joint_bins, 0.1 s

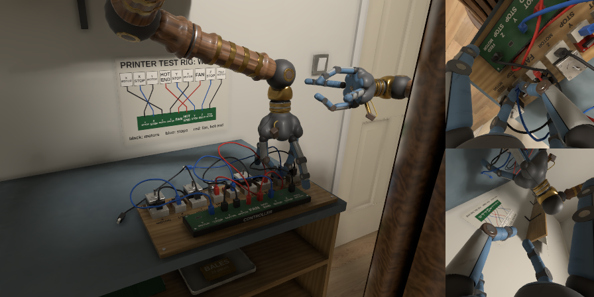R joints 97 48 -93 91 139 -75 -92, 582 -377 252, 33 94 0, 0 0 100, 24, tips 0 -22 179, 144 0 159, 0 22 179, -146 0 157. L joints 3 75 -110 92 80 -71 2, 496 -165 40, -11 0 -99, 0 100 0, 4, tips 0 10 178, 115 0 177, 1 -13 180, -116 0 177. Torso joints 483. Base. Camera -176 386 451, 82 -44 -37, -47 -88 1

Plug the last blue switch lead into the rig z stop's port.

128 128 128 128 128 128 128 32 128 128 128 128 128 128 128 128 128 128 128 128 128 128 128 128 128 128 128 0 128 128 128 128 128 128 128 128 128 128 128 128 128 128 128 128
